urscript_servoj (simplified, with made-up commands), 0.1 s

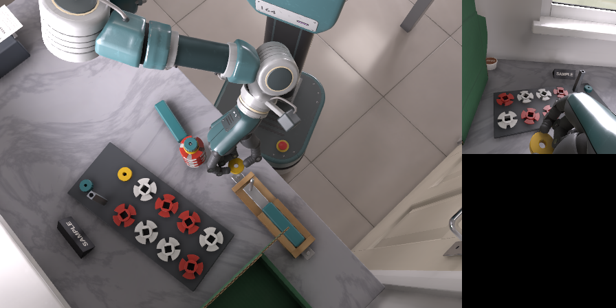R joints 112 16 -102 131 -115 100 -11, 435 51 147, 35 32 -88, 70 -72 1, 15, tips 18 26 106, 17 67 108, 6 44 64, -10 43 57, -22 41 52. Torso joints 635. Camera 609 119 981, -23 -11 -97, -40 92 -1
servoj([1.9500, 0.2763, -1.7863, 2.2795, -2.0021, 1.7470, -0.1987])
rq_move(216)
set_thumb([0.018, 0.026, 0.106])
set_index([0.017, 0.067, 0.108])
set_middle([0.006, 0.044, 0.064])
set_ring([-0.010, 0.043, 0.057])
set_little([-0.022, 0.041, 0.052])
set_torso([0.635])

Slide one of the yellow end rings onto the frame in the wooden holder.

servoj([1.9926, 0.1738, -1.8102, 2.2252, -1.8930, 1.7355, -0.1494])
rq_move(255)
set_thumb([0.017, 0.030, 0.104])
set_index([0.018, 0.061, 0.105])
set_ring([-0.011, 0.043, 0.056])
set_little([-0.022, 0.042, 0.051])
